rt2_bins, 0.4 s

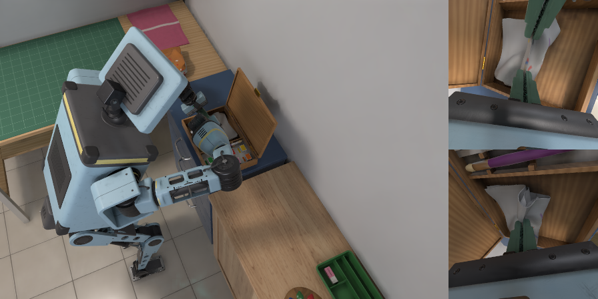R 506 57 73, 44 35 -83, -88 0 -47, 3. L 507 135 69, 44 -33 -83, -88 0 -47, 3. Base. Camera 103 -897 1445, 24 50 -83, 91 -42 1

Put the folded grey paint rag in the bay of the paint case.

0 98 128 113 128 115 128 244 97 127 113 128 116 127 245 128 128 128
